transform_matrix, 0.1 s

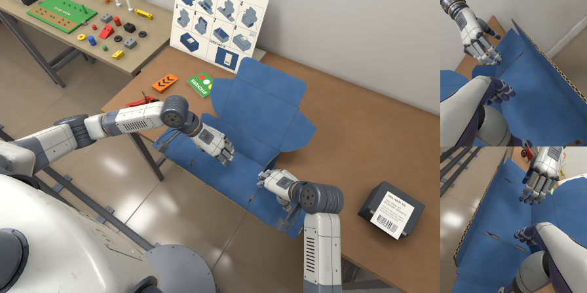R 465 -214 829, 6 -1 -100, 26 97 0, 96, tips 15 -12 123, 21 106 124, 4 107 125, -12 107 121, -28 104 102. L 485 17 833, 19 0 -98, 0 100 0, 80, tips 15 1 124, 21 -94 126, 4 -94 125, -13 -95 122, -27 -96 106. Base. Camera 177 -250 1588, 40 31 -86, 55 -83 -5
right matrix: -0.964 0.262 0.056 0.465 0.261 0.965 -0.014 -0.214 -0.058 0.001 -0.998 0.829; gripper: 0.096; thumb: 0.015 -0.012 0.123; index: 0.021 0.106 0.124; middle: 0.004 0.107 0.125; ring: -0.012 0.107 0.121; little: -0.028 0.104 0.102
left matrix: -0.982 0.003 0.188 0.485 0.004 1.000 0.002 0.017 -0.188 0.002 -0.982 0.833; gripper: 0.080; thumb: 0.015 0.001 0.124; index: 0.021 -0.094 0.126; middle: 0.004 -0.094 0.125; ring: -0.013 -0.095 0.122; little: -0.027 -0.096 0.106
base: 0.000 0.000 0.000

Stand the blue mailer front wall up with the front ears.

right matrix: -0.971 0.237 0.040 0.462 0.237 0.971 -0.011 -0.227 -0.041 -0.001 -0.999 0.828; little: -0.028 0.105 0.102
left matrix: -0.974 0.002 0.226 0.479 0.002 1.000 0.002 0.018 -0.226 0.002 -0.974 0.833; index: 0.021 -0.093 0.125; ring: -0.013 -0.096 0.122; little: -0.027 -0.096 0.107
